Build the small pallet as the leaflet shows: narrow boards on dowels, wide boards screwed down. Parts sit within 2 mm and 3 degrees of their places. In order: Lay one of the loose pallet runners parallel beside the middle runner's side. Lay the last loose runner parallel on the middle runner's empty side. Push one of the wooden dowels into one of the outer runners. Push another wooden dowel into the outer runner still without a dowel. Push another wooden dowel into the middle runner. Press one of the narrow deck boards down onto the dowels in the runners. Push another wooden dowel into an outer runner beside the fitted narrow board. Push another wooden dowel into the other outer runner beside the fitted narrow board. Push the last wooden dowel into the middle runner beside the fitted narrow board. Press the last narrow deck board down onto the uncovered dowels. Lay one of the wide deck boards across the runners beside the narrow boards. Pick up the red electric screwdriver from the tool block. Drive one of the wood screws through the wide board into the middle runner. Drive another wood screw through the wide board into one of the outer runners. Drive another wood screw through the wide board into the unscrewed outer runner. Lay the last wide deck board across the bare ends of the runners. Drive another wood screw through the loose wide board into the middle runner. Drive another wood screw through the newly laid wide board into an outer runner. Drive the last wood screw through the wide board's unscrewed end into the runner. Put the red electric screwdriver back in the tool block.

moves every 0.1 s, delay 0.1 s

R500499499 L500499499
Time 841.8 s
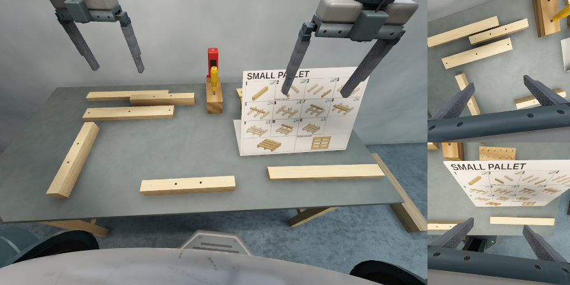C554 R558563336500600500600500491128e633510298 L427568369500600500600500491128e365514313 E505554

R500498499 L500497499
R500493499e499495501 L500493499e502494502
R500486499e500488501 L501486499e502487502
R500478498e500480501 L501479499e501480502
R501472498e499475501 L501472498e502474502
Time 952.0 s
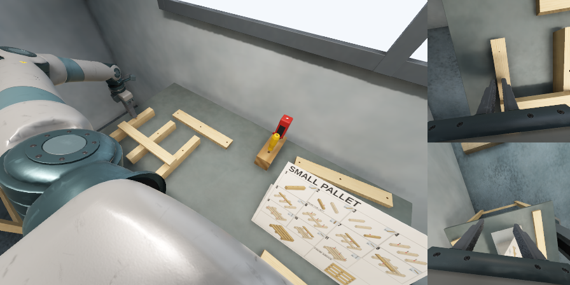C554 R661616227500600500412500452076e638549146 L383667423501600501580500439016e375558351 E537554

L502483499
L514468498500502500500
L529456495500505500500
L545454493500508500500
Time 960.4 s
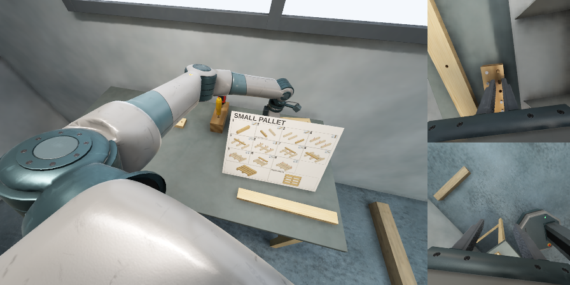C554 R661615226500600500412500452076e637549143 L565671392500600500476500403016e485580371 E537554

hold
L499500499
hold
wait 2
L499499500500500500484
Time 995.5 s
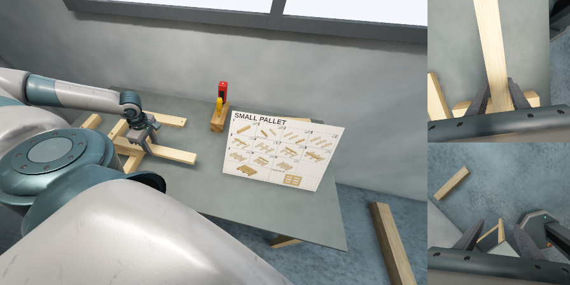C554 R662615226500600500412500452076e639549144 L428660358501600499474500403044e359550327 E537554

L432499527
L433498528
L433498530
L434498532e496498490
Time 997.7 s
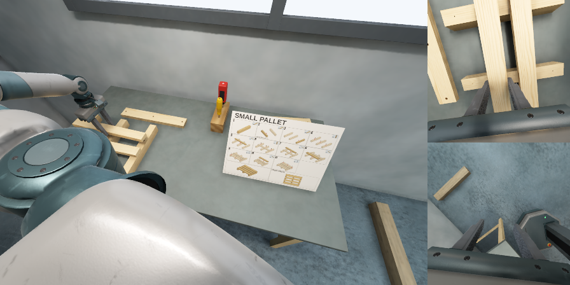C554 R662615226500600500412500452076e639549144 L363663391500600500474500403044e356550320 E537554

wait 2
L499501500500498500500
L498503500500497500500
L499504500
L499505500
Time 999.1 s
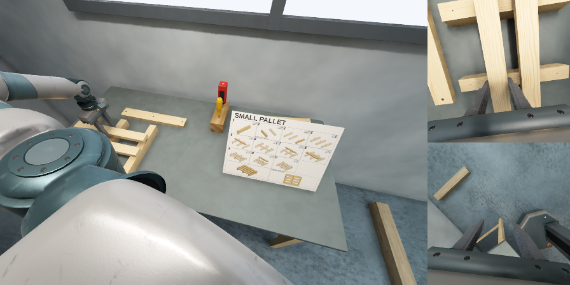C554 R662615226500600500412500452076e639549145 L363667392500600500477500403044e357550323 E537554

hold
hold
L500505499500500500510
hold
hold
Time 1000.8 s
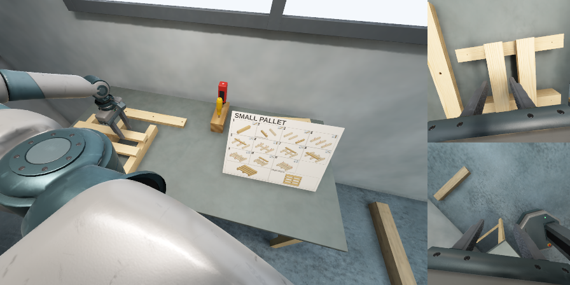C554 R662615226500600500412500452076e639549144 L389661385499600500477500403054e356549321 E537554

hold
hold
hold
hold
hold
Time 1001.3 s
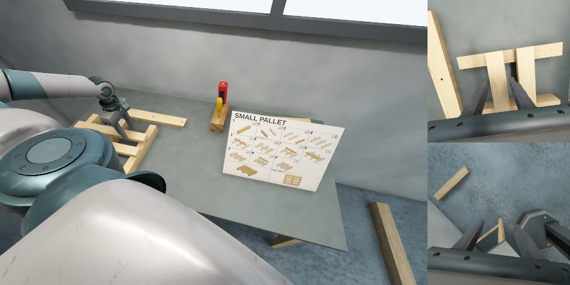C554 R662615226500600500412500452076e639549144 L392661384499600500477500403054e356549322 E537554

L500499499500500500460
hold
hold
hold
L500500499
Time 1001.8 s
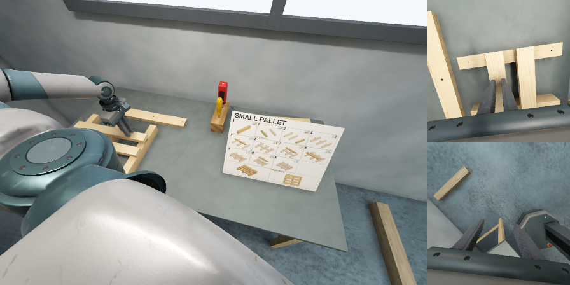C554 R662615226500600500412500452076e639549144 L392661384500600500477500403014e356549322 E537554

L500506499
L500512499
L500516499
L499518499
L499522499
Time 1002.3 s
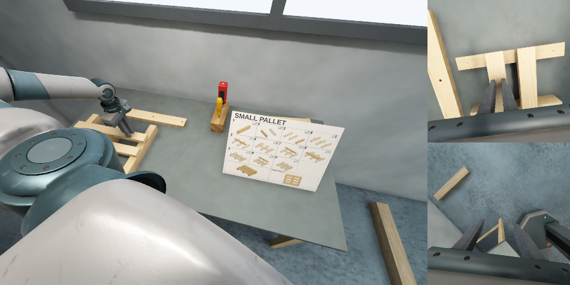C554 R662615226500600500412500452076e639549145 L392663385499600500477500403014e357549324 E537554

L499526500
L499525500
hold
hold
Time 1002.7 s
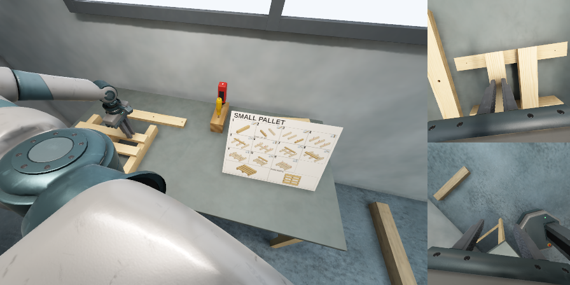C554 R661616227500600501412500452076e638549146 L392665386498600501477500403014e357549327 E537554

hold
hold
hold
L499507499e498502497
L497494500e494501489
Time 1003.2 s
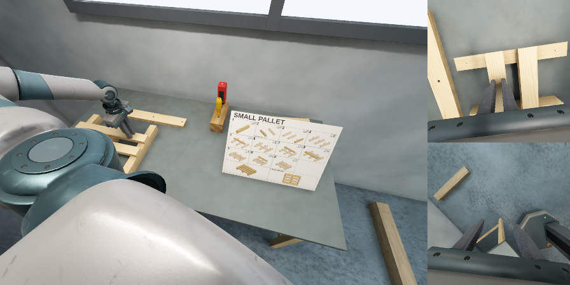C553 R661616227500600501412500452076e638549147 L391665386498600500477500403014e357549328 E537554

L481491504
L462490509
L446491511
L438494512
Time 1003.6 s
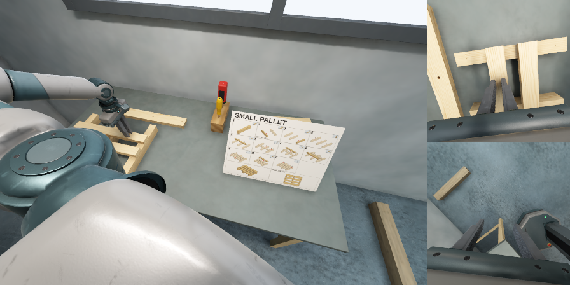C554 R662615226500600500412500452076e639549144 L390664385499600500477499403014e357549322 E537554

L436498514e497502495
L435499515e498504498
L434500516e501506504
Re500500501 L434500515e504507508
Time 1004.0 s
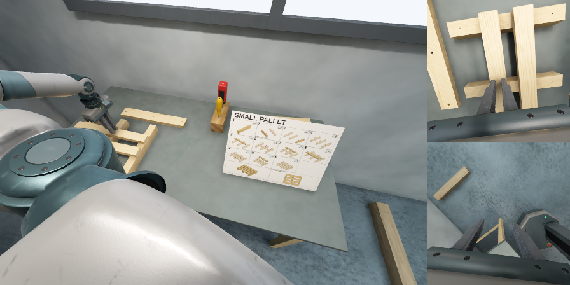C554 R662615226500600500412500452076e639549144 L368662391500600500477500403014e356549320 E537554

L434499515
L436499515
L443499514
L452500511
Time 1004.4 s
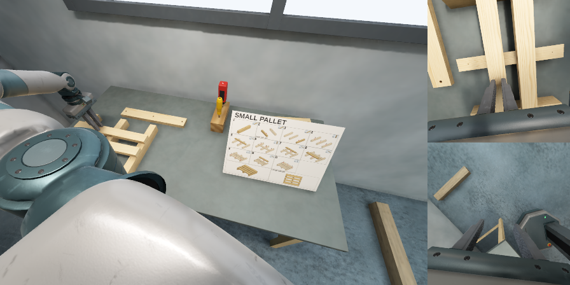C554 R662615226500600500412500452076e639549144 L347662395500600499477500403014e357551324 E537554

L469504507
L483509503
L493513501
L497515500e510500516
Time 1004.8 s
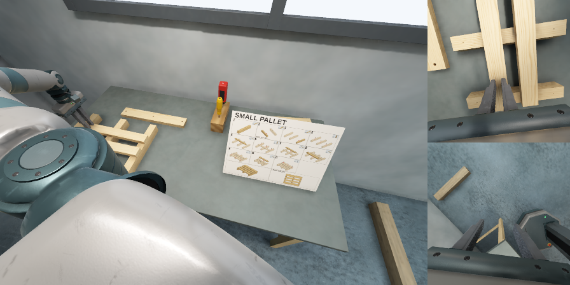C554 R662615226500600500412500452076e639549144 L335664398500600500477500403014e361554330 E537554

L497520500
L497524500
L497523500
hold
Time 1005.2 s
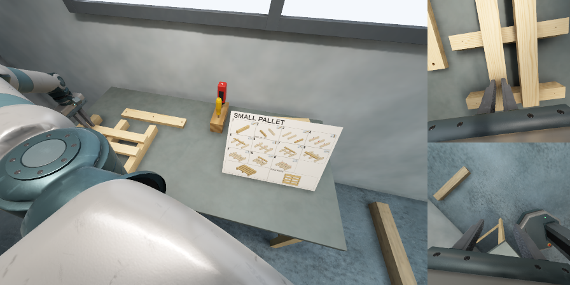C554 R661616227500600501412500452076e637549146 L333666400500600500477500403014e362554335 E537554

hold
hold
hold
hold
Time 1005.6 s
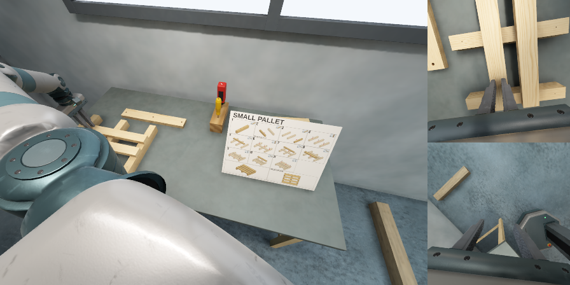C553 R661616227500600501412500452076e637549147 L333666401500600500477500403014e363555337 E537554

L499506499500500500500
Re499501500 L504493498e487489482
L520490494e482484474
L539490489e482483472
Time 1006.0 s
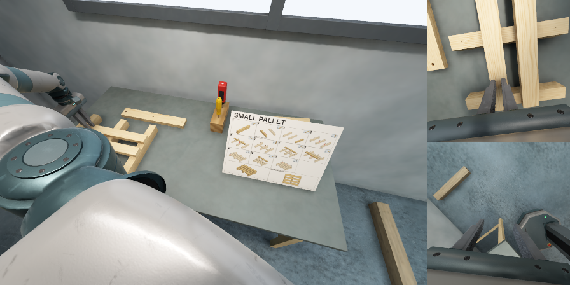C554 R661615227500600500412500452076e638549145 L334665399500600500477500403014e362554334 E537554

Re499499499 L556490485e485483474
L562492483
L565495483
L564498484
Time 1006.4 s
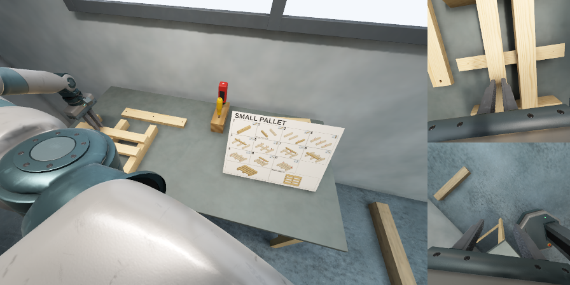C554 R662615226500600500412500452076e639549145 L351663394499600500477500403014e358549325 E537554

L563500484
L563500484
L564500483
L563499483e502501504
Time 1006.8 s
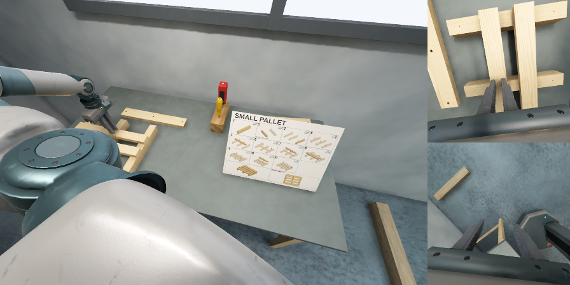C554 R662615226500600500412500452076e639549144 L370663390499600500477500403014e357546322 E537554

L557499485e503503506
L547500488e503503506
L530504492e504504508
L515510495
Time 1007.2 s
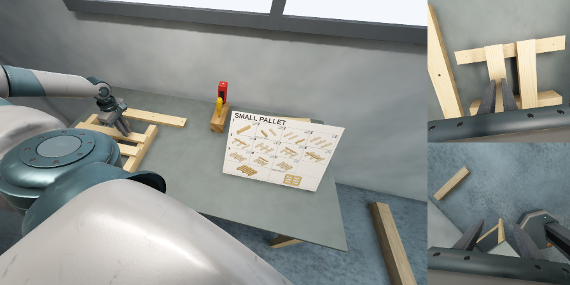C554 R662615226500600500412500452076e639549144 L390663385500600500477500403014e357545324 E537554

L505514497
L501515498
L500516499
L500520499
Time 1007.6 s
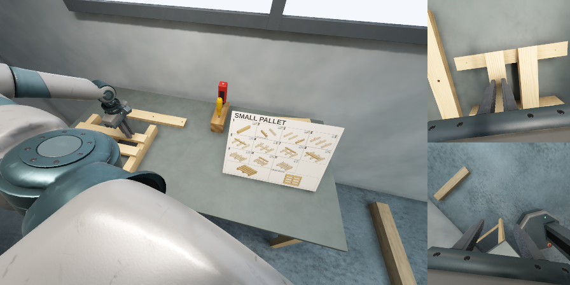C554 R662615226500600500412500452076e639549145 L392665385500600500477500403014e358546326 E537554

L500521499
hold
hold
hold
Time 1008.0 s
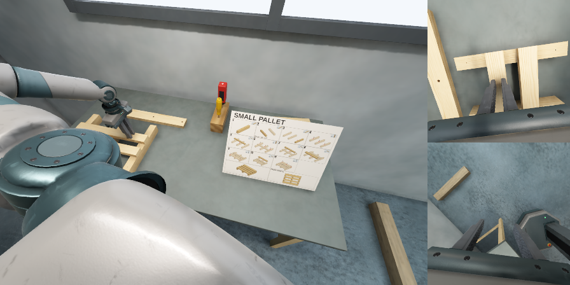C554 R661616227500600501412500452076e638549146 L391665386500600500477500403014e358547329 E537554

hold
L500506499
L497493499
L480490498
L460490497
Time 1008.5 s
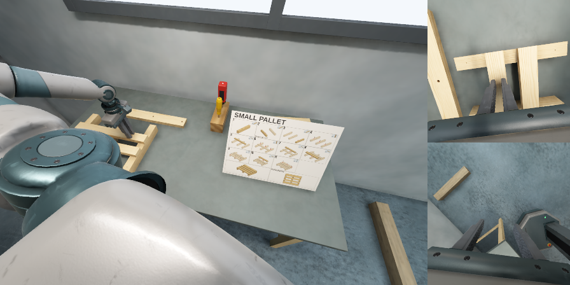C554 R661615227500600500412500452076e639549145 L392665385500600500477500403014e359546326 E537554

L444491495e489494478
L437495494
L435498495
L434500496
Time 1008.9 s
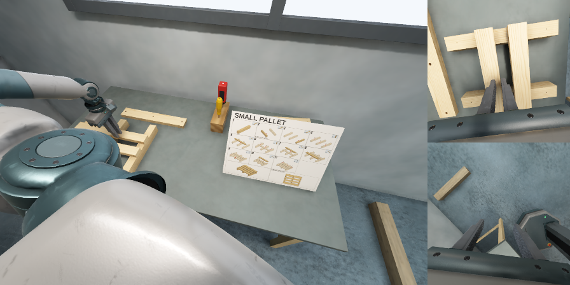C554 R662615226500600500412500452076e639549144 L377663384500600500477500403014e355544320 E537554

L433500497
L433499496
L433499496
L433499495e497510495
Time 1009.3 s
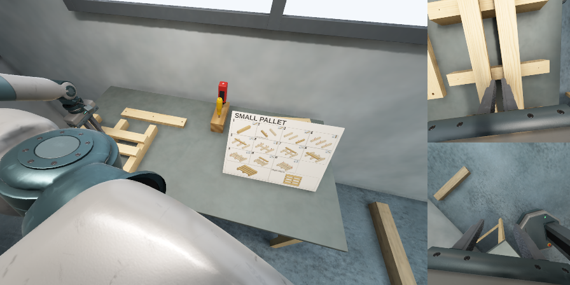C554 R662615226500600500412500452076e639549144 L354663382501600500477500403014e354544315 E537554

L433499496e498514498
L435499496
L442499496
L451500496
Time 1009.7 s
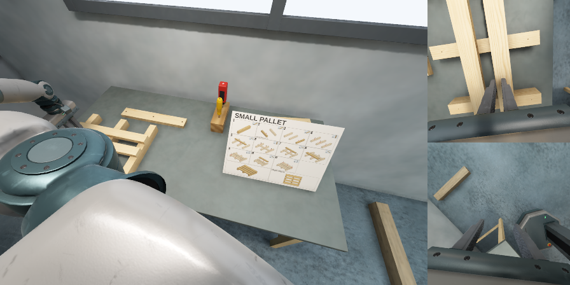C554 R662615226500600500412500452076e639549144 L332663381501600500477500403014e353548314 E537554

L468506497
L483513499
L494519500
L498520500
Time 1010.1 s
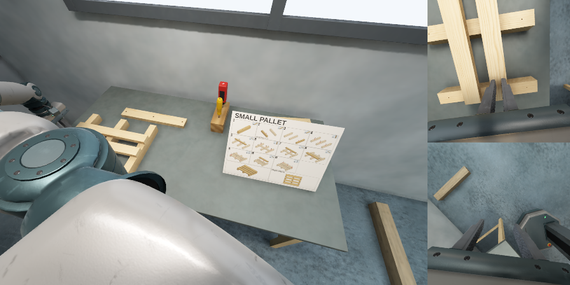C554 R662615226500600500412500452076e639549145 L322665381501600500477500403014e354552317 E537554

L498519499
hold
hold
hold
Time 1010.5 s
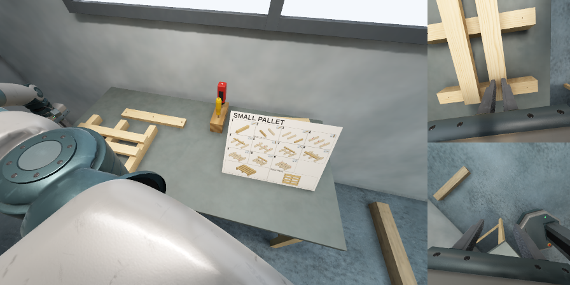C554 R661616227500600501412500452076e637549146 L320666382500600500477500403014e353554321 E537554

hold
hold
L500502499
L501486500500498500500
L508479503500492500500
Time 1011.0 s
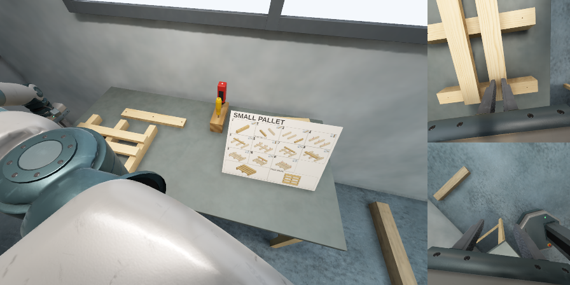C554 R661616227500600500412500452076e638549146 L321665382500600500477500403014e354554320 E537554

L515476507500485500500
L522480509500479500500
L525489511500476500500
L525496513500474500500
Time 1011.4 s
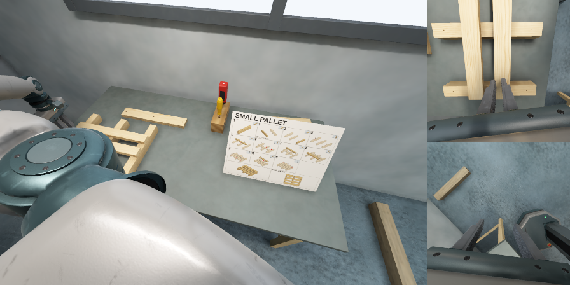C554 R662615226500600500412500452076e639549144 L326660383500600500490500401014e354548316 E537554

L524500514500474500500
L523500514500474500500
L524500513500475500500
L525499513501475500500
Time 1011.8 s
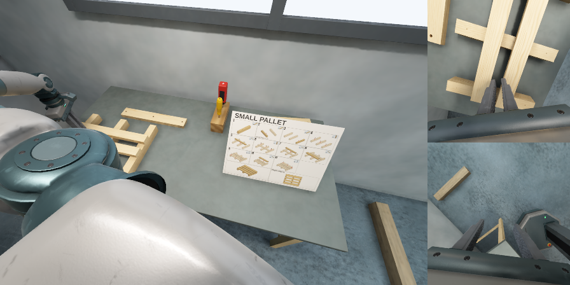C554 R662615226500600500412500452076e639549144 L335659388500600500522500403014e355547319 E537554

L525499513501474500500
L524499512500474500500
L524500512500474500500
L524500512500474500500
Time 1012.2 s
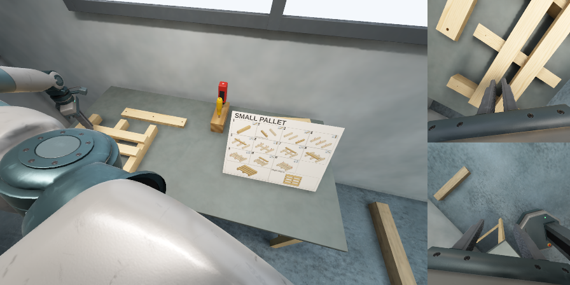C554 R662615226500600500412500452076e639549144 L342659392500600500549500413014e357546322 E537554

L525500513500475500500
L525499513500475499500
L524499513500474499500
L524499513500474500500
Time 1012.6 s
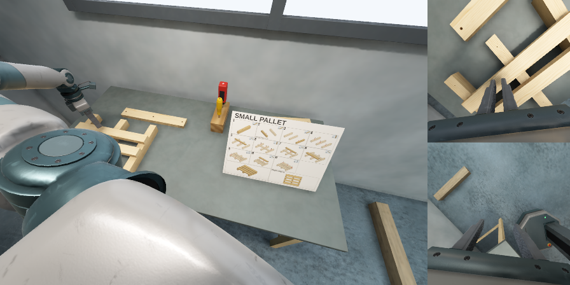C554 R662615226500600500412500452076e639549144 L350659397500600500572500430014e358546325 E537554

L524499513500474500500
L524500513500475500500
L524499513500474500500
L525500513500474500500
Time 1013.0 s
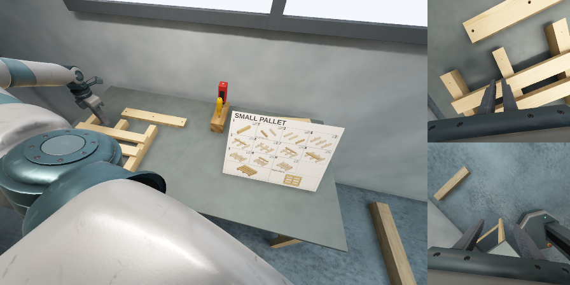C554 R662615226500600500412500452076e639549144 L358659401500600500589500454014e360546329 E537554

L524499513500474500500
L524499513500475500500
L524499513501475500500
L524499513501475500500
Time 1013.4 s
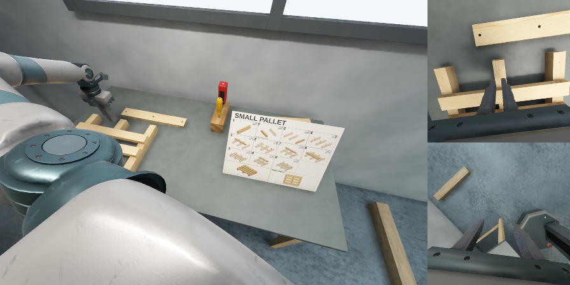C554 R662615226500600500412500452076e639549144 L366659406500600499598500481014e363548333 E537554

L525499513501474500500
L525499513500474500500
L524500513500474500500
L524499513500474500500
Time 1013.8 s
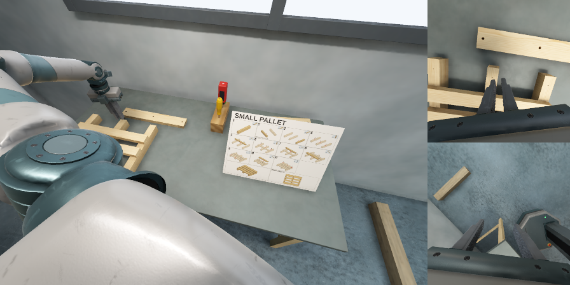C554 R662615226500600500412500452076e639549144 L373659410500600500600500506014e365549336 E537554

L524500513500475500500
L524499513500475500500
L524499513500474499500
L524499513500474500500
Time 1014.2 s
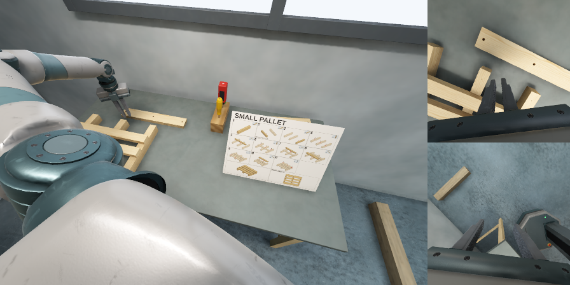C554 R662615226500600500412500452076e639549144 L381660414500600500594500534014e368552341 E537554

L524499513501474500500
L525499513501475500500
L524499513500475500500
L524499513500475500500
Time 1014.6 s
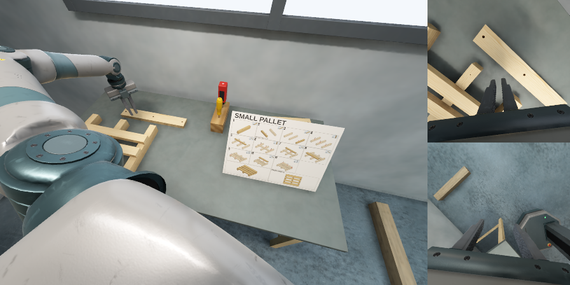C554 R662615226500600500412500452076e639549144 L389660419500600500578500563014e372554345 E537554

L524499514500474500500
L524499513501474500500
L524499513500474500500
L524499513500474500500
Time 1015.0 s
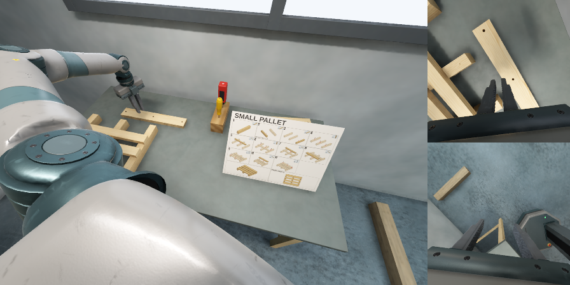C554 R662615226500600500412500452076e639549144 L397660424500600500557500582014e376556349 E537554

L524499513500475500500
L522499512501477500500e515503514
L519499510501480500500
L513499507501486500500
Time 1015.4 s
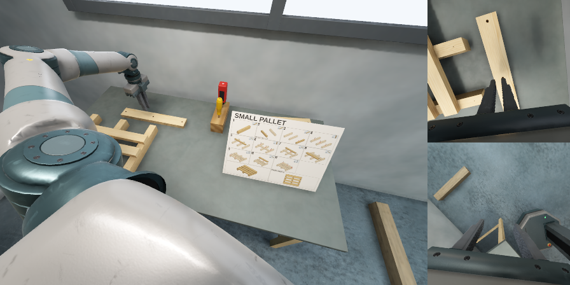C554 R662615226500600500412500452076e638549144 L405660428500600500532500595014e381558353 E537554

hold
hold
hold
hold
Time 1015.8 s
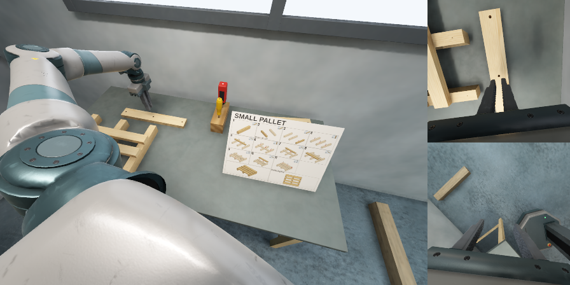C554 R661615226500600500412500452076e638549144 L407660430500600500523500597014e383559355 E537554

L500499499500500500540
L500499499500500500540
L500499499500500500540
L500499499500500500521
hold
